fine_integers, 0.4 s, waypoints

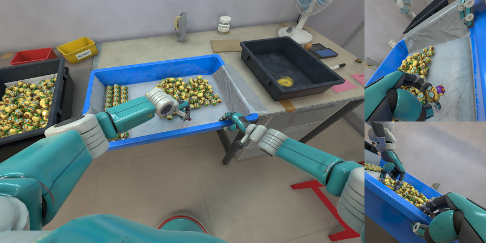R 429 -37 843, 17 62 -76, 77 40 50, 13, tips 10 18 82, 14 42 83, 2 41 83, -8 40 80, -19 40 72. L 440 95 824, -2 -21 -98, -98 22 -3, 18, tips 10 -16 82, 15 -47 83, 4 -42 83, -6 -28 37, -15 -28 34. Head 15 54. Camera 109 19 1267, 56 15 -81, 26 -97 0
42857,-3723,84322,-12970,-25112,-10138,1297,968,1836,8188,1374,4164,8295,230,4081,8251,-845,3963,8033,-1889,3991,7226,44015,9498,82392,18632,-23325,2285,1849,989,-1615,8194,1521,-4675,8268,370,-4233,8265,-645,-2803,3675,-1464,-2786,3406,2604,9465

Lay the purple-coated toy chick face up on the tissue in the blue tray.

42829,-3767,84358,-12996,-25091,-10115,55,1181,3240,7708,1299,3284,8015,262,3717,8103,-818,3722,7945,-1854,3760,7140,42535,13247,83557,19599,-22565,2375,374,1114,-2811,7896,1449,-3997,8099,428,-3650,7977,-651,-2738,3731,-1427,-2711,3497,2612,9461
